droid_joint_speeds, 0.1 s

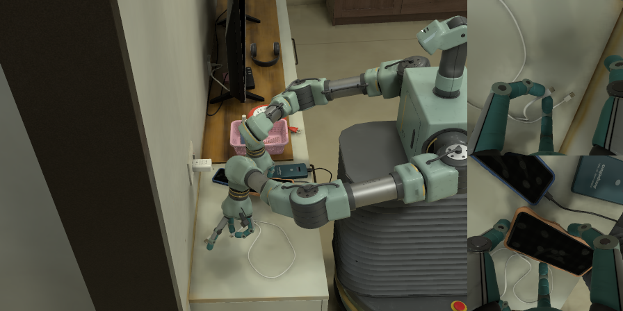R joints 71 19 -73 84 117 -130 -59, 531 -100 80, -5 -9 -99, -97 23 3, 98, tips 0 -69 148, 46 23 147, -46 22 147. L joints 82 14 -97 69 -136 98 73, 613 104 56, 14 16 -98, 69 69 22, 65, tips 0 99 137, 11 -3 132, -12 -3 130. Torso joints 25. Base. Camera 507 1217 1280, 6 -77 -63, -100 -2 -7

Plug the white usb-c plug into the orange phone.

[0.14, -0.04, -0.12, -0.25, 0.12, -0.06, 0.18, 0.42, 0.000, 0.000, 0.000, 0.000, 0.000, 0.000, 0.000, 0.000, 0.000, 0.03, 0.17, 0.03, 0.42, 0.11, -0.13, -0.33, 0.65, 0.000, 0.000, 0.000, 0.000, 0.000, 0.000, 0.000, 0.000, 0.000, 0.000, 0.000, 0.000, 0.00]
